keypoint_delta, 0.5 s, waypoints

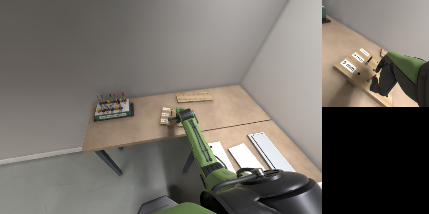R 115 697 506, 0 100 8, 2 -8 100, 7, tips 18 31 106, 18 63 108, 7 43 74, -10 40 66. Base. Head -17 49. Camera 755, 0 75 66, 100 0 0

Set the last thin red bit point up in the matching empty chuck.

R500516500501501496500500505t500500500i501500500m500500500r500500500 E501500
